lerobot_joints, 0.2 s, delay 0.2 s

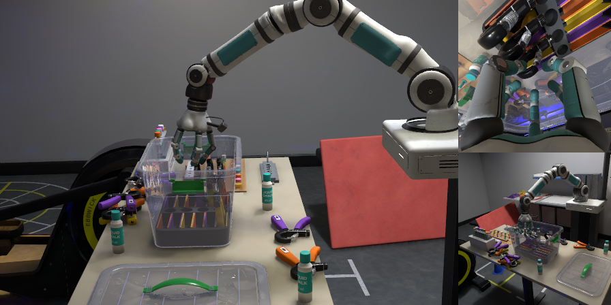R joints 18 47 77 7 48 -26, 717 -192 182, 17 3 -98, 98 6 18, 52, tips 0 -34 147, 32 -10 147, 20 28 147, -20 27 147, -33 -11 147. Torso joints 691. Base. Camera 569 1751 718, 2 -97 -26, -100 -1 -3
{"j1.pos": 18.1, "j2.pos": 46.9, "j3.pos": 76.5, "j4.pos": 6.6, "j5.pos": 47.7, "j6.pos": -25.7, "grip.pos": 33, "thumb_x.pos": 0.0, "thumb_y.pos": -34.2, "thumb_z.pos": 146.9, "index_x.pos": 31.7, "index_y.pos": -10.2, "index_z.pos": 146.8, "middle_x.pos": 19.7, "middle_y.pos": 27.7, "middle_z.pos": 147.0, "ring_x.pos": -19.9, "ring_y.pos": 27.2, "ring_z.pos": 146.9, "little_x.pos": -32.9, "little_y.pos": -10.9, "little_z.pos": 146.5, "t1.pos": 690.8, "forward.pos": 0.0, "left.pos": 0.0, "turn_left.pos": 0.0}

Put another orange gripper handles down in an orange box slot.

{"j1.pos": 18.2, "j2.pos": 47.0, "j3.pos": 76.2, "j4.pos": 6.6, "j5.pos": 47.9, "j6.pos": -25.8, "grip.pos": 33, "thumb_x.pos": 0.0, "thumb_y.pos": -33.6, "thumb_z.pos": 146.7, "index_x.pos": 32.6, "index_y.pos": -11.0, "index_z.pos": 146.2, "middle_x.pos": 19.7, "middle_y.pos": 27.9, "middle_z.pos": 146.9, "ring_x.pos": -20.0, "ring_y.pos": 27.3, "ring_z.pos": 146.8, "little_x.pos": -33.0, "little_y.pos": -11.2, "little_z.pos": 146.7, "t1.pos": 690.8, "forward.pos": -0.1, "left.pos": 0.2, "turn_left.pos": 0.0}
